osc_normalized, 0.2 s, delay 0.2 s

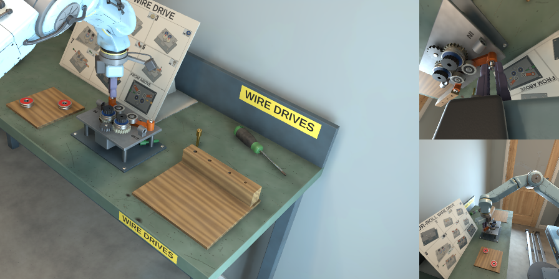R 676 132 99, -1 -1 -100, 55 84 -1, 9. Base. Camera -2 -619 707, 68 44 -59, 62 -77 14

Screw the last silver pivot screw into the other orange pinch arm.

[-0.001, 0.002, -0.009, 0.000, 0.000, 0.000, 1.00, 0.000, 0.000, 0.000]
